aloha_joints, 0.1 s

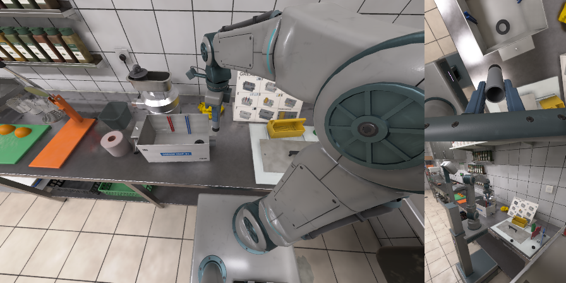R joints -26 -2 0 112 -1 70 -50, 392 157 326, 1 -1 -100, 97 -25 1, 29. Torso joints 528. Base. Head 3 54. Camera -4 154 706, 58 3 -81, 5 -100 0
[-0.455, -0.031, -0.007, 1.958, -0.010, 1.214, -0.871, 0.26, 0.528, 0.000, 0.000, 0.000, 0.050, 0.948]

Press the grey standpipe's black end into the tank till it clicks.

[-0.494, 0.070, 0.038, 1.902, -0.003, 1.165, -0.825, 0.00, 0.528, 0.000, 0.000, 0.000, 0.051, 0.948]
